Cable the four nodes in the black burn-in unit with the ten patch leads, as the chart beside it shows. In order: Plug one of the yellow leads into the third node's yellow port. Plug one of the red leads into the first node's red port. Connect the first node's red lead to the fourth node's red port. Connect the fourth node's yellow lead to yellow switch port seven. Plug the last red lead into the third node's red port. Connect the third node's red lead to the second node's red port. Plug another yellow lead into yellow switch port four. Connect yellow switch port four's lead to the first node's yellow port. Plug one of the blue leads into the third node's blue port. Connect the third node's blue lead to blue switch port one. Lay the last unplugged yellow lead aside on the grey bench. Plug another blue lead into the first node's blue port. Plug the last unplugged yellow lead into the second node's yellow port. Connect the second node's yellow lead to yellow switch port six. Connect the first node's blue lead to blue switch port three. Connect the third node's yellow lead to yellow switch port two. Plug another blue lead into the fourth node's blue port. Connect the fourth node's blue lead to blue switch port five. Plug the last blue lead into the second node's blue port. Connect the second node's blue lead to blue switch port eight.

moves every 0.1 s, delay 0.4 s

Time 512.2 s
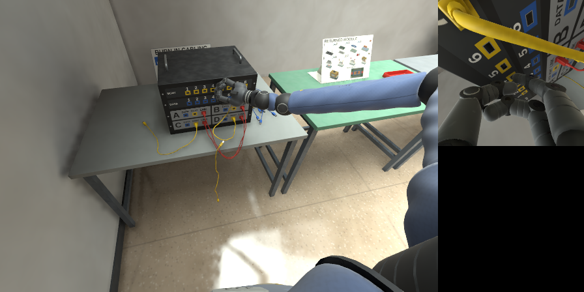C546 R495624461422515560472578444000t500500662i515512673m485475619e643560354 E486546

hold
hold
hold
hold
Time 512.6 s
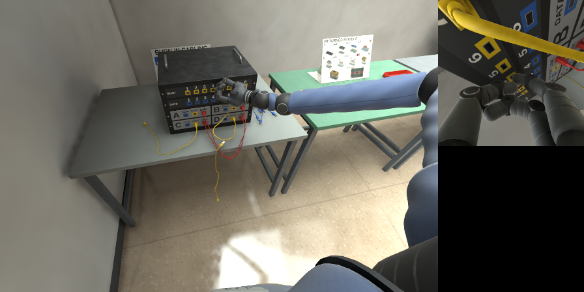C546 R495624461422515560472578444000t500500662i515512673m485475619e643560354 E486546

hold
hold
hold
hold
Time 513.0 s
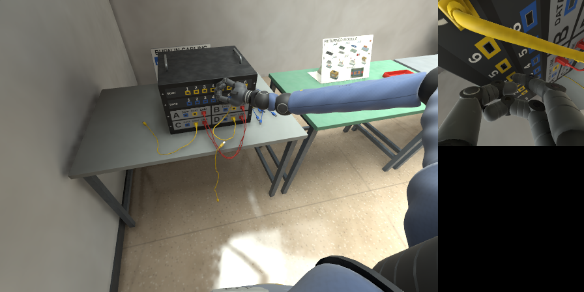C546 R495624461422515560472578444000t500500662i515512673m485475619e643560354 E486546

hold
hold
Rt500483507i500517505
Rt500483506
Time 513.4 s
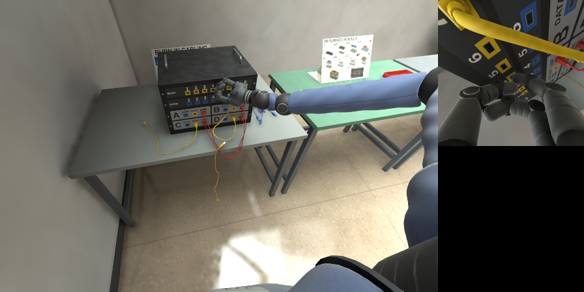C546 R495624461422515560472578444000t500500662i515512673m485475619e643560354 E486546

Rt500484506i500516504
Rt500489502
hold
Rt500493499
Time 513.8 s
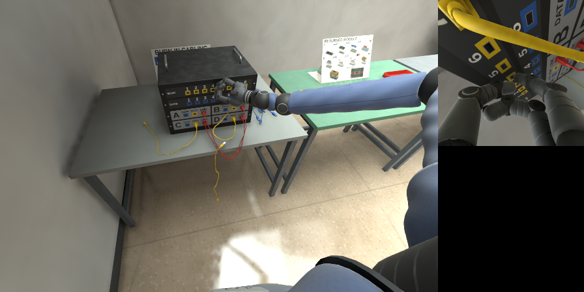C546 R495624461422515560472578444000t500493665i515519676m485475619e643560354 E486546

Rt500491498i500501500
Rt500489498
Rt500491498
Rt500498497
